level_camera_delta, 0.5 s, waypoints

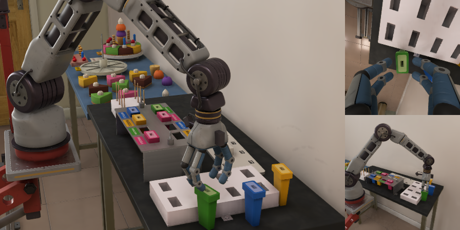R 76 572 1104, 0 100 -1, 83 0 56, 43, tips 18 -29 147, 18 30 147, -18 29 147, -18 -30 147. Camera 698, 0 35 94, 100 1 0

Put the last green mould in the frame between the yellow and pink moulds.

R500527501500500500501i500501500m500501500r500500500
